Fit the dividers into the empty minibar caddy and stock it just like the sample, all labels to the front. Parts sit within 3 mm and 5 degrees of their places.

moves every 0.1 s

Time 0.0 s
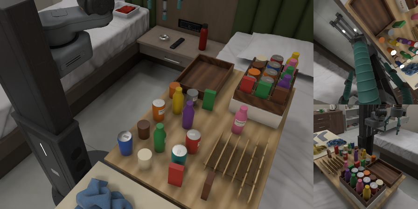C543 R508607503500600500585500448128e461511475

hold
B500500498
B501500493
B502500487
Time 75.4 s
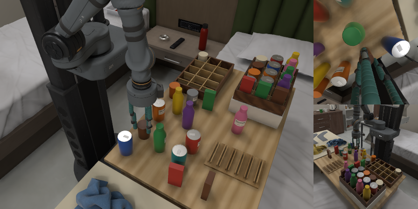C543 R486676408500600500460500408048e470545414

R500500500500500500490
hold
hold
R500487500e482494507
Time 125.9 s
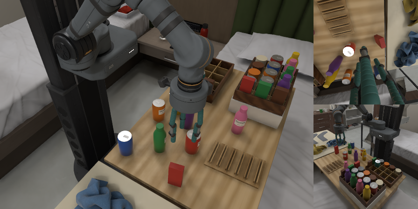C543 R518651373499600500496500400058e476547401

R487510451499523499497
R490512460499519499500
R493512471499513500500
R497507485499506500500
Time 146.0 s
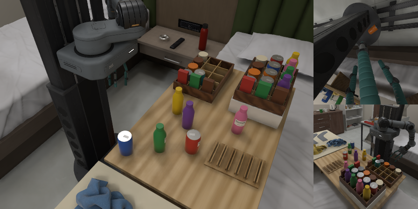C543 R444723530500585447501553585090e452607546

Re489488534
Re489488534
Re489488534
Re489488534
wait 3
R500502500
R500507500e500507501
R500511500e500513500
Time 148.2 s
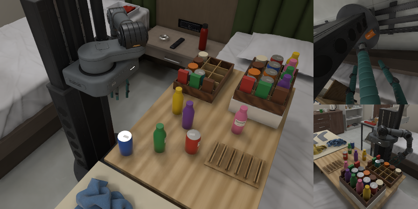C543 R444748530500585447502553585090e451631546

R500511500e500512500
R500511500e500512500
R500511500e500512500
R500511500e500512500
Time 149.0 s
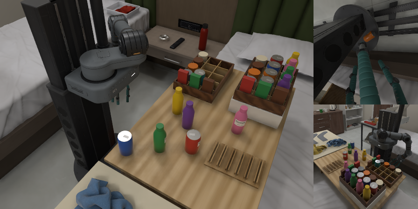C543 R443757530500585447501553585090e451641546

R500508500e500508500
R500508500e500508500
R500508500e500508500
R500507500e500508500
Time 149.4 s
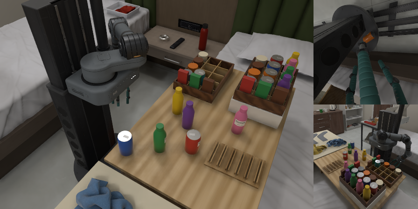C543 R443760530500585447501553585090e451644546

R500507500e500508500
R500507500e500508501
R500506500e500506501
R500504500e500505500
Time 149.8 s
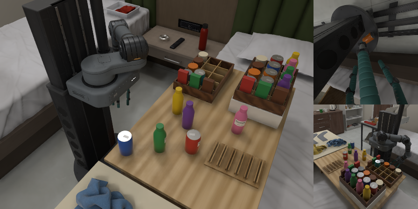C543 R443763530500585447501553585090e451647546

R500504500e500505500
R501504500e500505500
R500505500e500506500
R500505500e500506500
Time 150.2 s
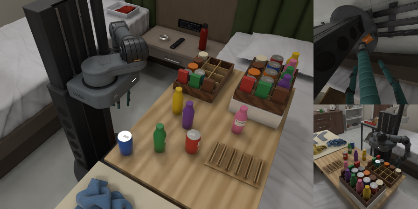C543 R444765530500585447502553585090e452649546

R500506500e500506501
R500505500e500505501
R500504499e500505500
hold
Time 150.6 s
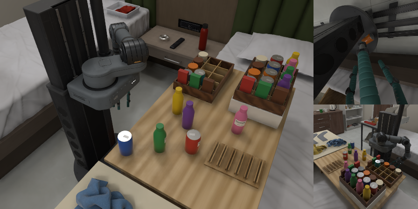C543 R444767530500585447502553585090e452651546

hold
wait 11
R500501500
R500506500e500506500
R500513500e500513500
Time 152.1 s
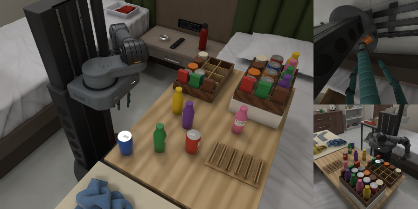C543 R444769530500585447501553585090e452652546

R500520500e500520500
R500525500e500525501
R500526500e500526501
R500524501e500524500
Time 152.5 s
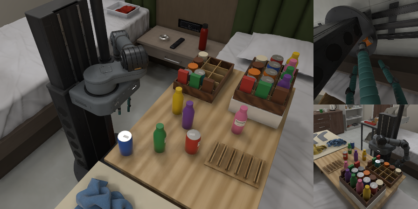C543 R444779530500585447502553585090e452662546

R500522500e500522500
R500520500e500520500
R500519500e500519500
R500518500e500518500
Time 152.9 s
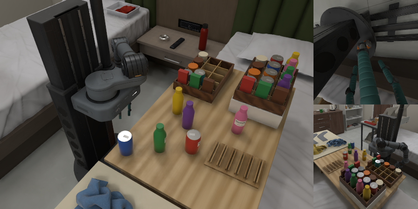C543 R444788530500585447502553585090e452671546

R500517500e500517500
R500516500e500516499
R500512500e500513499
hold
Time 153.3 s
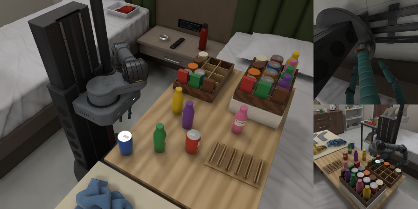C543 R444795530500585447502553585090e452678546

Re499501499
Re499501499
hold
Re500501500
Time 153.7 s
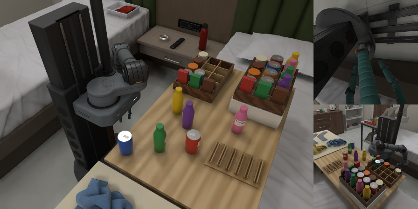C543 R444795530500585447501553585090e452678546

hold
hold
R501508489501500500497
R503516478503500500494
R504521472504500500500
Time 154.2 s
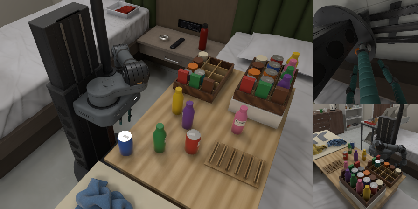C543 R444798525500586449501551586084e451680543

R504520473504500501500
R503513483503500501500e498503495
R501504495e495496510
Re494496516
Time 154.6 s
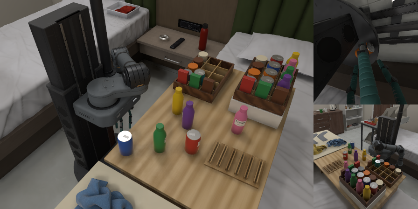C543 R445804518499588453501547588084e450681541

R500500500500500500497e493497515
R501508492e494505509
R501518484501500500500
R502522481502500500500
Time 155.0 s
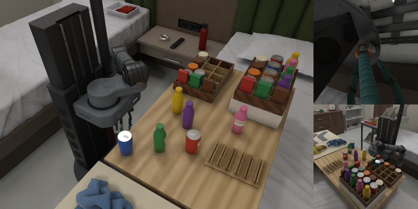C543 R445808514499588453501547588081e448684544

R501522484
R500522487
R500521490500500500479
R500514493
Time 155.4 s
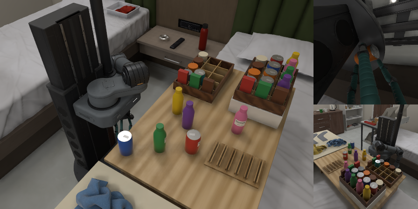C543 R446817508500589454501546589081e447693539

R500506497
Re500501502
hold
hold
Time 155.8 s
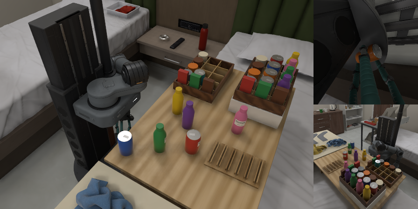C543 R446817506499587451501549587065e447694541

hold
R501499504
R502492503504500500496
R503487500
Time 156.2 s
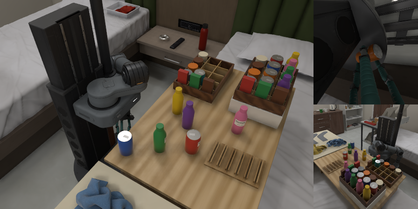C543 R446816507499588453501547588062e447691540

R504482497
R503481498
R503482499
R503484499
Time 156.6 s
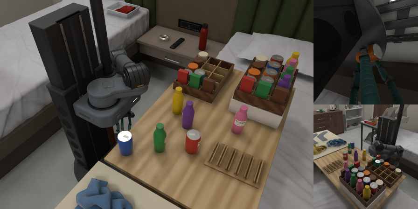C543 R447808506499589455501545589062e448683539

R502484499
R502485500
R502486501
R502492500
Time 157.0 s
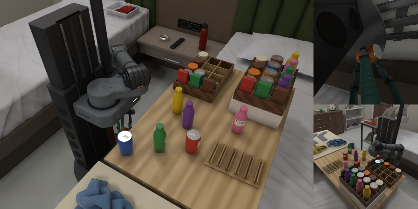C543 R448801506499589455501545589062e449677539

hold
hold
hold
R501495510502500500500
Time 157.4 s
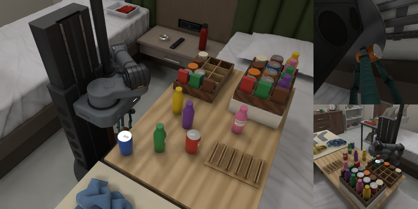C543 R449801506499589454501546589062e449676539

R502490521503500500500
R503487527504500500500
R503486527504500500500
R504484527504500499500
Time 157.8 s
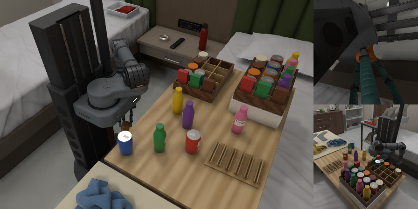C543 R450796517499591460501540591062e452669543

R506482526504500499500
R508479525504500500500
R509477523504500500500
R510476523505500500500
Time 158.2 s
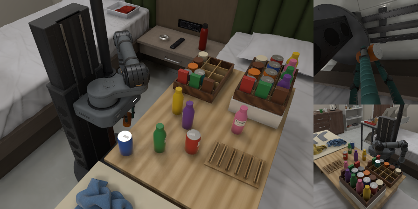C543 R453787528499594465501535594062e456659545

R510475522505500499500
R510477519504500499500
R508482516503499500500
R504490509
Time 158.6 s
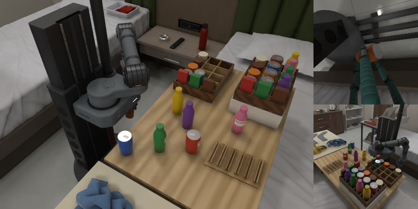C543 R458777536499596472501528596062e461649544

R501496503e499496505
R500499501500500499500
R500500500
hold
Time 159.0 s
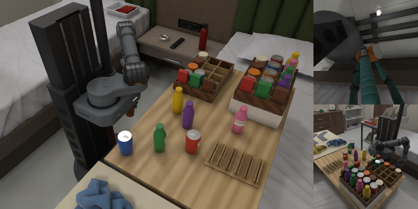C543 R458776537500596472501528596062e461648545

hold
R500498500
R500494500
R500489500e500489500
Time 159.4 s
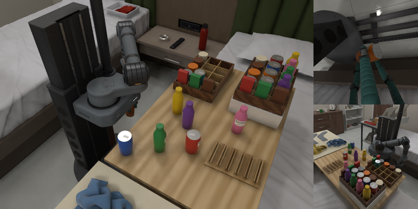C543 R458775537500596472501528596062e461647544

R500484500e500484501
R500481500e500481501
R500478500e500478500
R500474500e501474499
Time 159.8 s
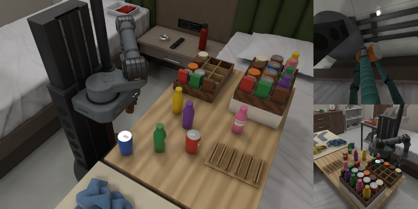C543 R458768537500596472501528596062e461638545

R500473500e501474499
R500475500e500476499
R500479500e500480500
R500482500e500482501
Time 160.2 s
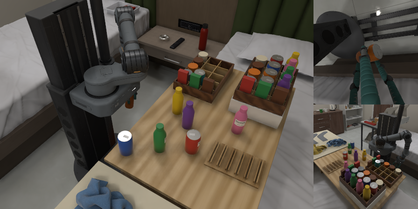C543 R458757537500596472501528596062e461628544

R500481500e500481501
R499479500e500479500
R499478500e500478500
R500477500e500477500
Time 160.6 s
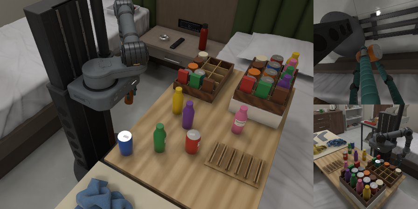C543 R458747537500596472501528596062e461619544

R500477500e501477500
R500477500e501477500
R500476500e501476500
R500476500e501476500
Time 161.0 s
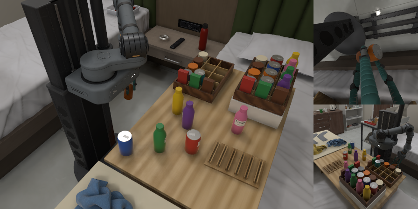C543 R458737537500596472501528596062e461609544

R500477500e500477500
R500477500e500477500
R500478500e501478501
R500478500e501478501
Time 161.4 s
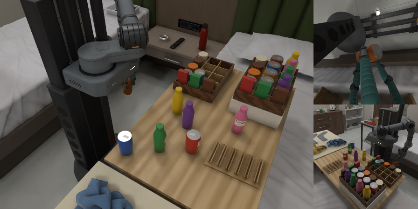C543 R458727537500596472501528596062e461599544

R500477500e500477500
R500477500e500477500
R500478500e500478500
R500478500e501479500
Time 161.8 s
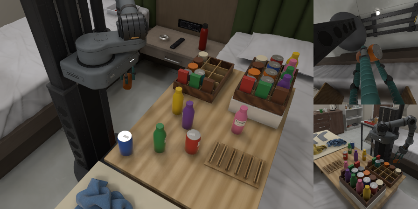C543 R458717537500596472501528596062e461589544

R500480500e500480501
R500484500e500484502
R500489500e500489502
R500494500
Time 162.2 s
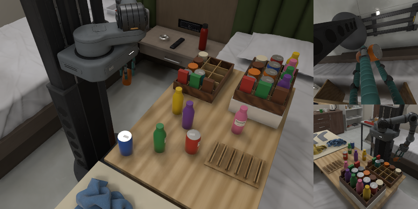C543 R458710537500596472501528596062e461582545

hold
hold
R500498500
hold
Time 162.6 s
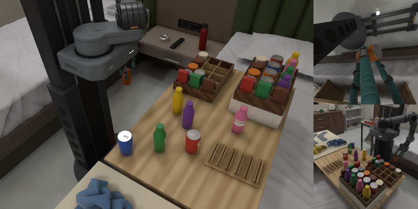C543 R458710537500596472501528596062e461582545

hold
R505487500502504499500
R511473501504508498500
R516461500505511498500
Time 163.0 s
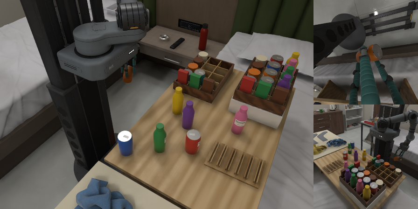C543 R460704537500597475507525597062e463575542

R518455500506513497500
R520452499506514496500
R521452498505516496500
R524454495504519496500
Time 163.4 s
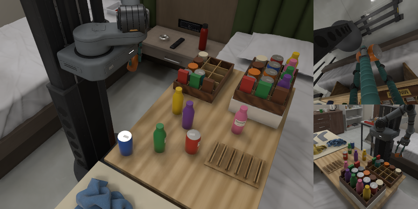C543 R469684537500599485529515595062e471556527

R526455492503521494500
R529457487501523493500
R531460484499526492500
R532464480498528490500
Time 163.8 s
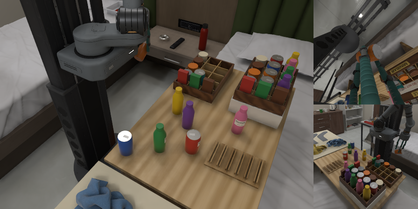C543 R481665531504599487561508579062e477542510

R533468477497529489500
R533472476497529488500
R533474475496529487500
R533476474496529486500
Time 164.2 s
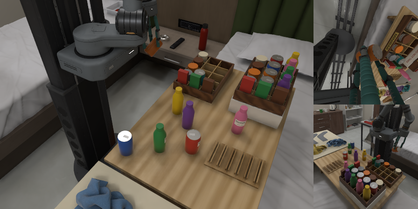C543 R495652520513597480589497546062e481536498

R532478473497528485500
R533480470498528485500
R534481468498527484500
R534483465499526483500
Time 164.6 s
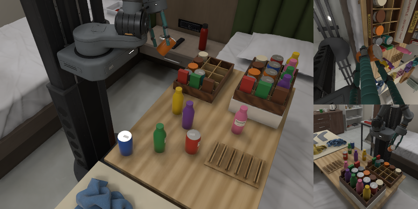C543 R509643507523592469597478506062e483533490

R534485462500525483500
R534489459500524484500
R533493457500522484500
R531497455500518485500
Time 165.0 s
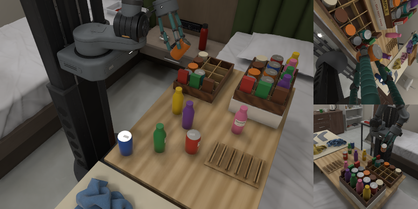C543 R524639490531586460585456472062e485532482

R528500455501516487500
R527504454501514488500
R526507453500512490500
R524508453500510491500e509509481
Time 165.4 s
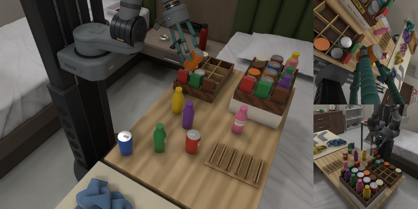C543 R535640469536581454569443454062e489533474

R523509453501509491500
R522512454501508491500
R521516458501508492500
R519522466500506493500
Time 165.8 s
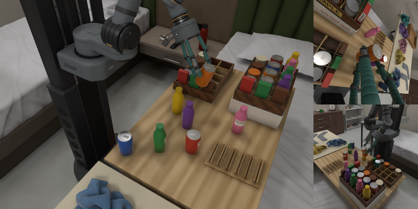C543 R544646449539577450555437445062e494538466

R515527472500504494500
R509531479501502496500
R506532485501501498500
R505532491
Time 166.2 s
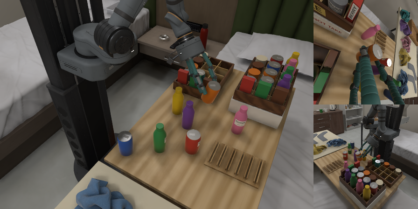C543 R549659439541575449548434442062e503547466

R504531494
R503529494
R502525494500500500500
R501515497
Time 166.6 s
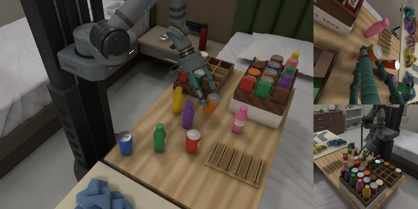C543 R550671436541575448548434442062e509558467

hold
hold
hold
hold
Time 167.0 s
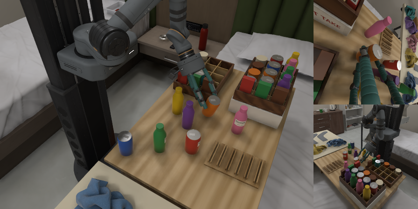C543 R550672436541575448548434442062e510559467

R500506500
R500512501
R498512503
R495508506
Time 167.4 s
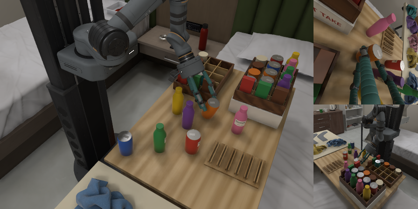C543 R550677436541575448548434442062e511563469

R494505507
R494504507
R497503504
R499502501500500500515
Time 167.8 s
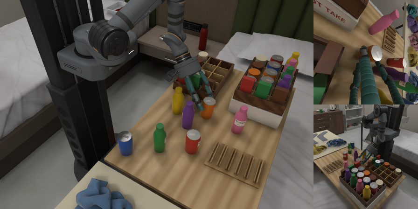C543 R548678439541575448548434442062e510564472

hold
hold
hold
hold
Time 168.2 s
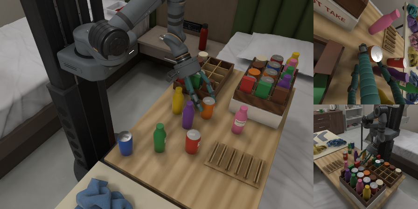C543 R548678439541575448548434442077e510565472

hold
R500488500502500502500
R500476500505501504500
R500469499510504505500
